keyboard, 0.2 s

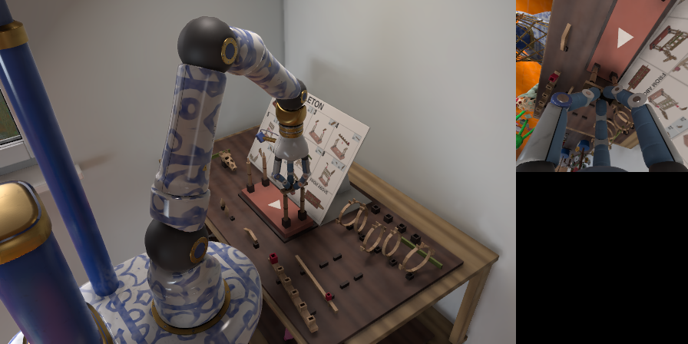R 49 652 881, -1 100 -2, 88 2 48, 10, tips 0 -12 146, 11 4 147, -14 6 147. Base. Camera 833, -3 57 82, 100 6 0

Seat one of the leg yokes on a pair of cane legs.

> f4 x10
